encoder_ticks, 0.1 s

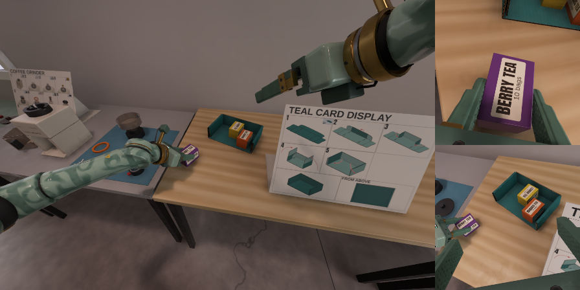R joints 95 31 -43 126 111 -126 -86, 497 -82 356, 66 39 -64, 51 -86 0, 110. L joints 54 56 -57 115 54 -53 -135, 580 200 43, 67 -38 -63, -49 -87 1, 49. Torso joints 237. Base. Head 9 43. Camera 192 12 476, 72 11 -68, 15 -99 0
3132,2398,1563,3486,3309,612,1065,110,2661,2686,1398,3356,2662,1448,515,49,237,0,0,2048,2145,2538

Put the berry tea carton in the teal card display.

3132,2398,1563,3486,3309,612,1065,110,2674,2691,1399,3367,2677,1434,521,46,237,0,0,2048,2145,2537
